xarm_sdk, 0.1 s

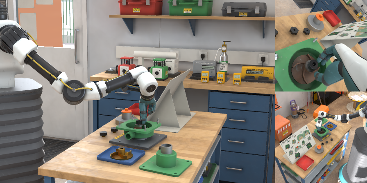R 530 -383 99, 0 0 -100, 50 87 0, 26, tips 15 26 124, 24 67 125, 6 67 125, -10 40 66, -21 39 59. Base. Camera -380 -1958 615, 48 86 -20, 87 -49 1
arm.set_servo_cartesian([530.3, -382.9, 98.8, -179.7, -0.1, 150.0])
arm.set_gripper_position(227)
arm.move_thumb(15.0, 26.0, 124.1)
arm.move_index(24.0, 66.8, 125.3)
arm.move_middle(6.5, 66.5, 124.9)
arm.move_ring(-9.7, 40.0, 66.4)
arm.move_little(-21.2, 39.2, 59.5)
base.move(0.0, 0.0, 0.0)

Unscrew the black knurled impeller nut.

arm.set_servo_cartesian([529.6, -383.7, 99.1, -179.7, 0.2, 150.0])
arm.set_gripper_position(211)
arm.move_thumb(14.0, 27.0, 124.1)
arm.move_index(23.9, 66.9, 125.3)
arm.move_middle(6.3, 66.0, 125.3)
arm.move_ring(-9.7, 40.0, 66.5)
arm.move_little(-21.1, 39.2, 60.1)
